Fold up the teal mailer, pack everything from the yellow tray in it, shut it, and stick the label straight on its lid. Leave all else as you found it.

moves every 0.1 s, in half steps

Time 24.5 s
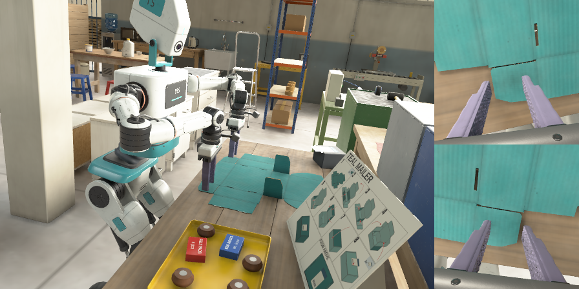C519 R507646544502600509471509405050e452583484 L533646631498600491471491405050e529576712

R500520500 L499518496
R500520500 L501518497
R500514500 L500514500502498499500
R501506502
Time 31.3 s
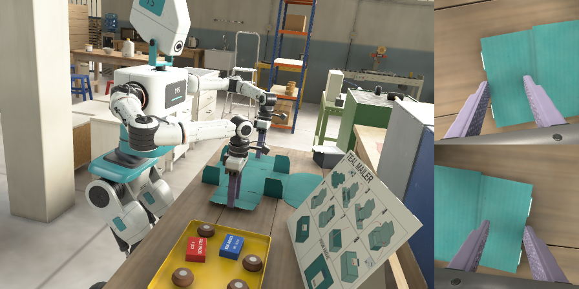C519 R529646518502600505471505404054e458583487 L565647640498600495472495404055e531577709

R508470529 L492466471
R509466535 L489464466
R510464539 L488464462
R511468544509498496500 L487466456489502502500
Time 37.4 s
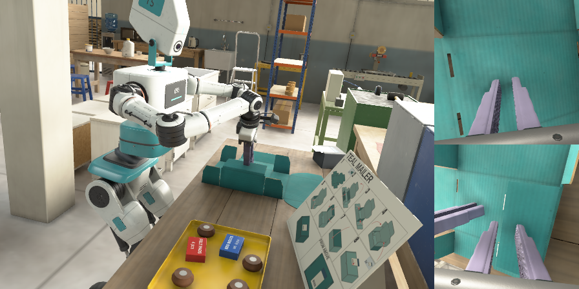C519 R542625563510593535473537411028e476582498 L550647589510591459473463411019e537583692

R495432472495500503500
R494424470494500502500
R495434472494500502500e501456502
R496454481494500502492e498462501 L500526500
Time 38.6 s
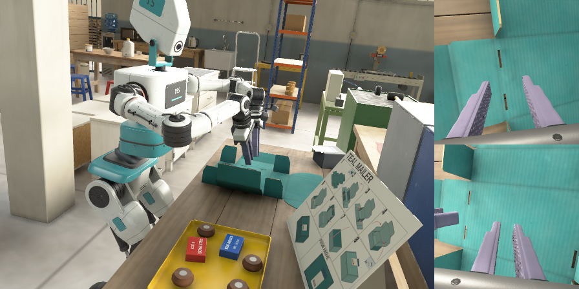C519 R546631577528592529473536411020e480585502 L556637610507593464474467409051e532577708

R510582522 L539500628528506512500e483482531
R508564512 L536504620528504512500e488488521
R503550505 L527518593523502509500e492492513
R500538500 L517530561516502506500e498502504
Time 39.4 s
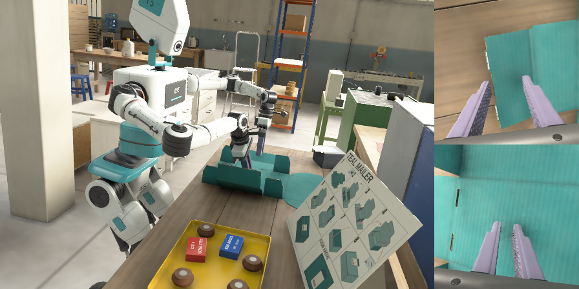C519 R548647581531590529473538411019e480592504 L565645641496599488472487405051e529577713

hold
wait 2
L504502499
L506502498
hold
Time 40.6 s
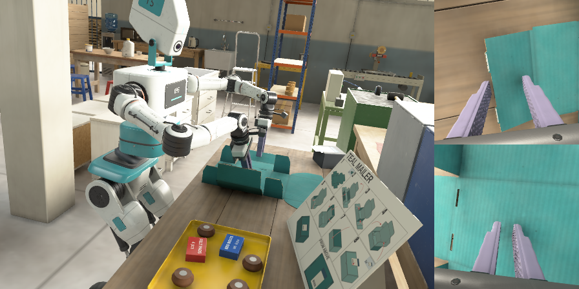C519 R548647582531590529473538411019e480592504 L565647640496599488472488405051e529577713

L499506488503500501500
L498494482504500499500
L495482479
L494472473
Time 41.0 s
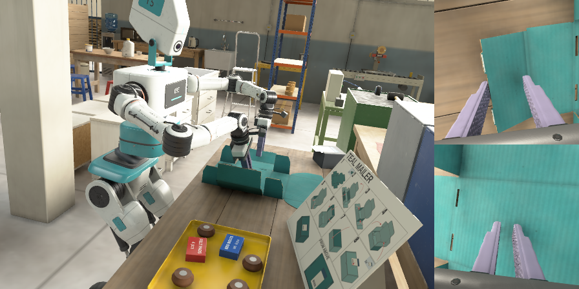C519 R548647582531591529473538411020e480592504 L565644638497600491472491404053e530577710

L491470465
R498532501 L489476459
L489482456
L489482456
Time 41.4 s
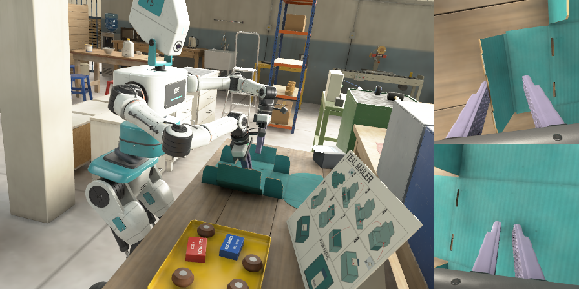C519 R548647582531590529473538411019e480592504 L562638630497600491472490405051e533574705

L491470462497500502500
L492456467494500502500
L491460462494500502500
L489470456
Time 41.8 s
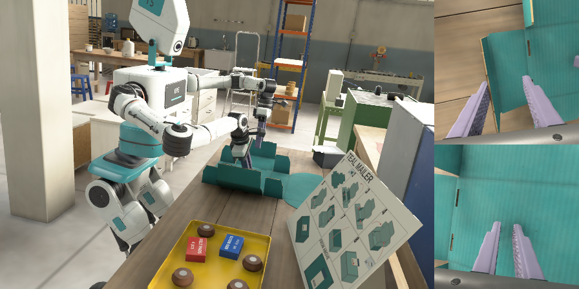C519 R548647582531591529473538411019e480592504 L560629622496599488472487405051e535571701

L489476449497500502500e510484469
L487478446494500502500e508482470
L487480446492500503500
L488484443491500504500
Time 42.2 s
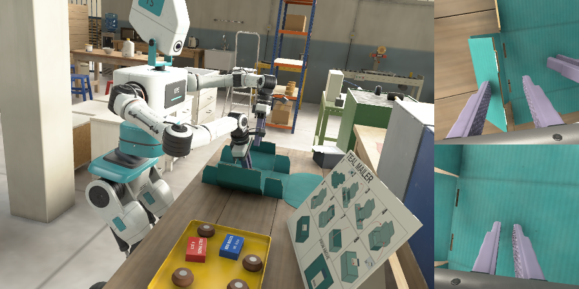C519 R548647582531591529473538411019e480592504 L556624611495599484472483405051e537568693

L487490441488500503500
L487498441485500503489
L489506449483500504500
L491514455482500505477
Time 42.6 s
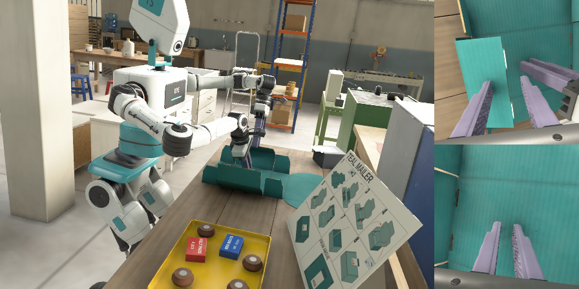C519 R548647582531590529473538411019e480592504 L553623599492596474473472408035e538569688

L492520464485500506500
L495522472486500505500
L498522479491500504500
L500514490494500502500
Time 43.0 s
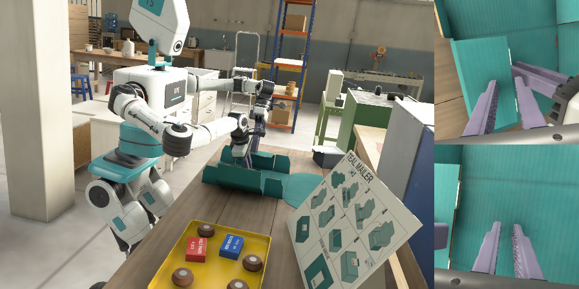C519 R548647582531590529473538411019e480592504 L551626593489593465474463411028e539574688

L503488505498500501500
L506460520503500501500
L506438527506500498500
L504428534508500497522
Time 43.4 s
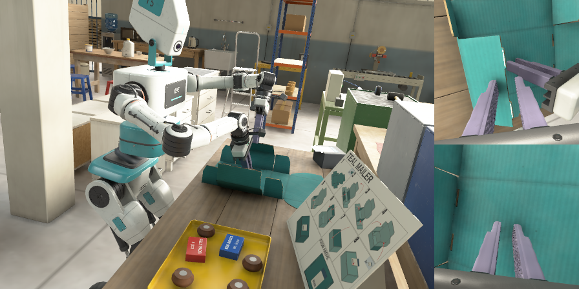C519 R548647582531590529473538411019e480592504 L552616597491594467473466410028e538570690

L493436543513500498500
L483452550517500496500
L481472547517500496500
L483486536515500497500
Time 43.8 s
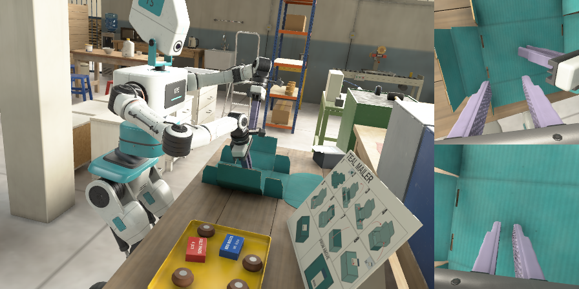C519 R548647582531590529473538411019e480592504 L548606607494597478473477407050e536563693

L491496518e496480501
Le497488502
hold
hold
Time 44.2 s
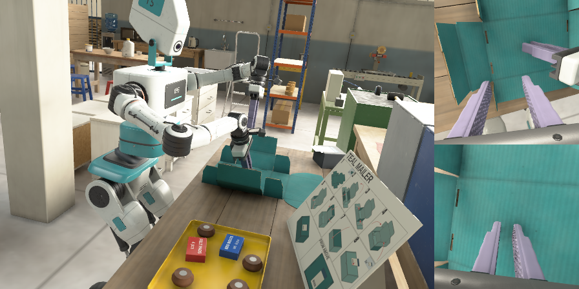C519 R548647582531590529473538411019e480592504 L547605609494598480472479406050e536560693

L504502499
L503502501501498502540
L499506503503488501540
L496510505504472502540
L491516508505454504540
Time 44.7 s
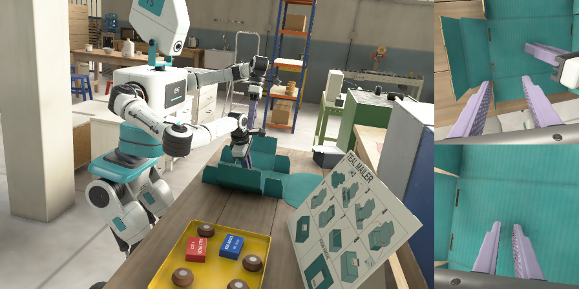C519 R548647582531590529473538411019e480592504 L546606609495598481479480404050e535560694

L486520512508440504540
L485520513511432505540
L483522514509430506540
L481522515509428506524
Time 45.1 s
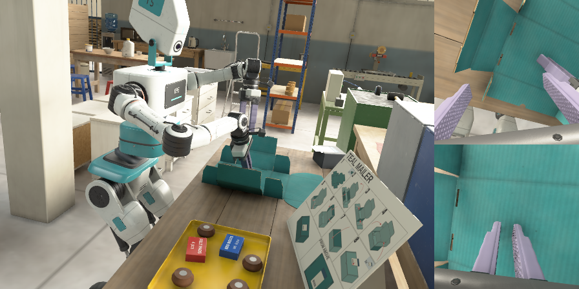C519 R548647582531590529473538411019e480592504 L542610612500599486525486404114e535558695

L481522515510426508500
L480522514510428508500e497482495
L480528514511428505500
L481550511511430505500
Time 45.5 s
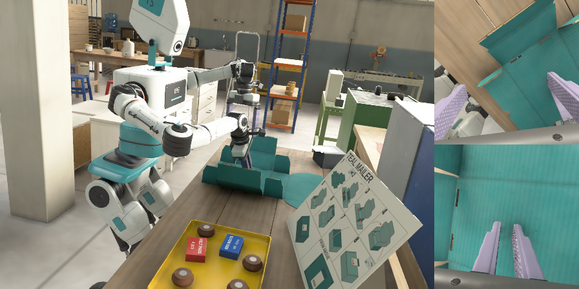C519 R548647582531590529473538411019e480592504 L537615616502600495577495437128e534555694

L483572504509436506500
L488580501506454505500
L494576499504470502500
L502564499501484502500
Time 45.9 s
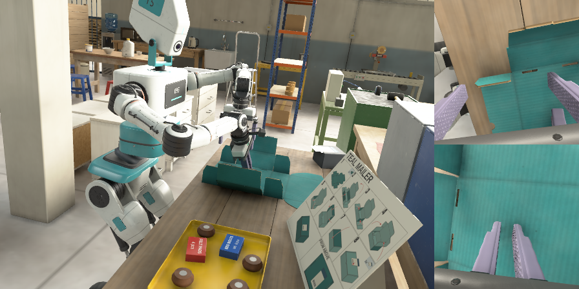C519 R548647582531590529473538411019e480592504 L534631617500600501595500469128e536560691

L506548498
L517528496
L523508494
L524492493
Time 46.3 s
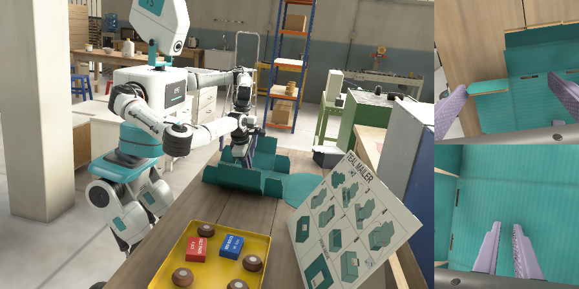C519 R548647582531590529473538411019e480592504 L536638616499600501596501471128e537564690

L526482492499500498500
L532478490499500496500
L540476487498500494500
L549478486
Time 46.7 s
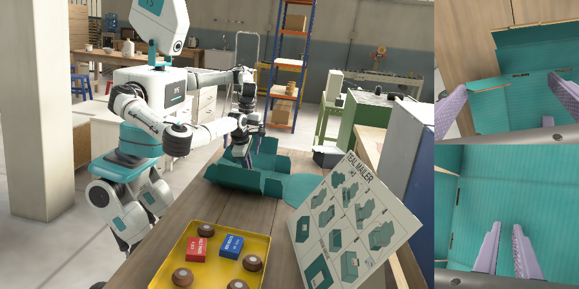C519 R549647582532590529473538411019e480592504 L541633614500600501596500471128e537562689

L555480484498500494500e499484488
L558486482497500492500
L560494481498500489500
L558500482495500486500
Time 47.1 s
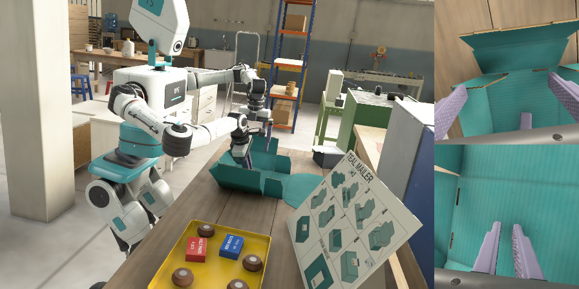C519 R549647582532590529474538411019e480592504 L551629611502600500596498471128e537560685

L554506483493500483500
L549512483495500482500
L540518485497500485500
L531518489497500488500
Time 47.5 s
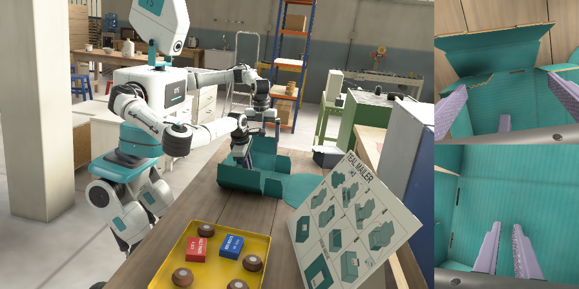C519 R549647581532590529474538411019e480592504 L560629608511599497595488471128e538560683

L523518491496500491500
L514516495497500492500
L508512497
hold
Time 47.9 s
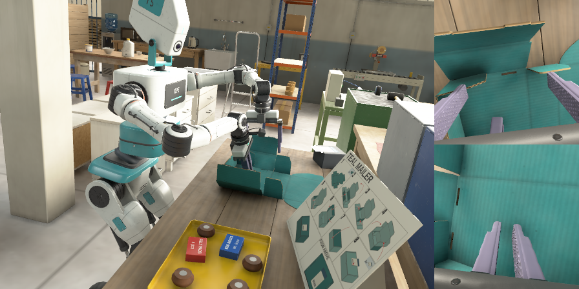C519 R549647582532590529474538411019e480592504 L563629607515599496595485471128e538561683

L502508499
L498492504
L497474507499500498500
L526468499499500503500
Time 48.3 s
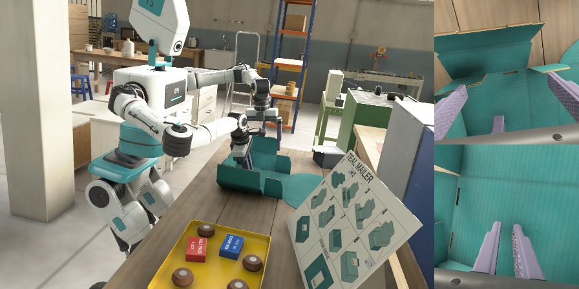C519 R549647582532590529474538411019e480592504 L562628607515599496595485471128e537559684

L559478487501500509500
L576498477505500514500
L580514475503500512500
L555528482503500508500
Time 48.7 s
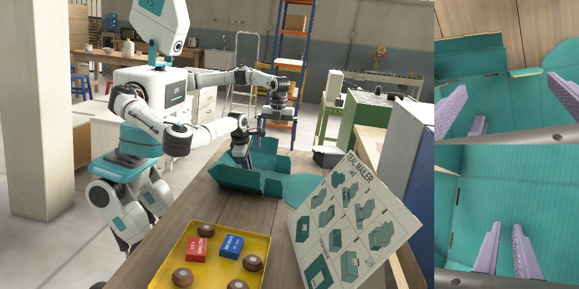C519 R549647582531590529474538411019e480592504 L577624604506600498596494471128e539561672

L526534492
L509524496
L504510499
hold
